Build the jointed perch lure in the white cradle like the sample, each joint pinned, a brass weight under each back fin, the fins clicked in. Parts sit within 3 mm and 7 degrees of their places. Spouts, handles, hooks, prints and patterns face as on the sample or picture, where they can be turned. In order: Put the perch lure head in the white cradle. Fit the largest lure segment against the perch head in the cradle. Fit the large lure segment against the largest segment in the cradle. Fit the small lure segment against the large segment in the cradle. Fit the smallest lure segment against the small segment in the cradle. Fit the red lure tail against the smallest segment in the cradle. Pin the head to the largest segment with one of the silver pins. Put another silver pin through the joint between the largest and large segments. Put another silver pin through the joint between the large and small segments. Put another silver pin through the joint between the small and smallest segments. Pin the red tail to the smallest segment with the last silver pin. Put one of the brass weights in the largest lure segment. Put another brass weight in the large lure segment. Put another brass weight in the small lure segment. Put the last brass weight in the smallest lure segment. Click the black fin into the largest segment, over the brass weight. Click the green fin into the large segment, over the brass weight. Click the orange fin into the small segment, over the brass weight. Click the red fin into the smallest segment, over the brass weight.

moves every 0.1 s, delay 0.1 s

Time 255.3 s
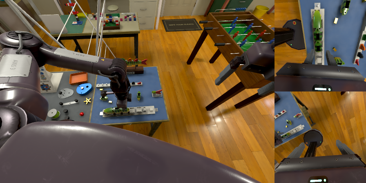C560 R577570294500600500595500470110e606493223 L482651315500600500511500599040e413555318 E518559

L517502520501537500500
L517504519501537500500
L517505519500537500500
L517506519500537500500e523495508
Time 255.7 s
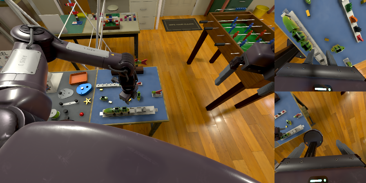C560 R577570293500600500595500470110e606493223 L490652324500600500562500578040e421553322 E518559

L516506519500537500500e523494507
L516506520501537500500e524496506
L516508519501536499500e523497505
L515508517500533499500
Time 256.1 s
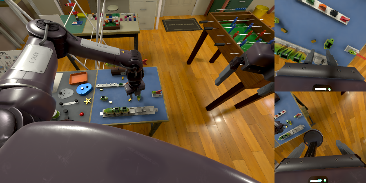C560 R577570293500600500595500470110e606493223 L497655333500600500595500532040e432551325 E518559

L512507514500527500500
L508506509500518500500
L504506504500511500500
L501504501
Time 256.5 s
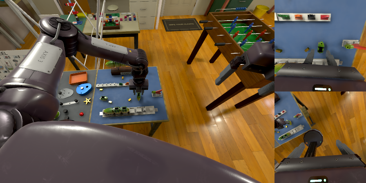C560 R577570293500600500595500470110e605493222 L502658339500600499600500497040e440550326 E518559

L499502500501501499500
hold
L499500499500500500500
hold
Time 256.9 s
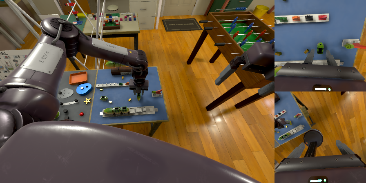C560 R577570293500600500595500470110e606493222 L502659339500600500600500495040e440551326 E518559

hold
hold
hold
L499504500
L499509500
